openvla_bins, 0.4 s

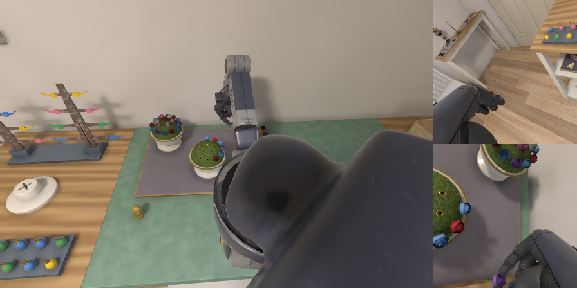R 61 -82 812, 44 71 55, -74 -6 67, 8, tips 15 30 124, 15 61 125, 7 44 71, -10 41 62, -21 40 57. L -559 437 35, 0 73 68, 87 34 -36, 96, tips 15 12 123, 21 -106 124, 4 -106 125, -13 -107 122, -28 -104 102. Base. Head -60 43. Camera 638, 0 -73 -68

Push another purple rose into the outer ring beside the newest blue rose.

58 128 115 85 147 108 12 128 128 128 128 127 128 128 128 128 128 128 128 128 128 128 128 128 128 128 128 128 255 128 128 128 128 128 128 128 128 128 128 128 128 128 128 128 128 128 128 128 128
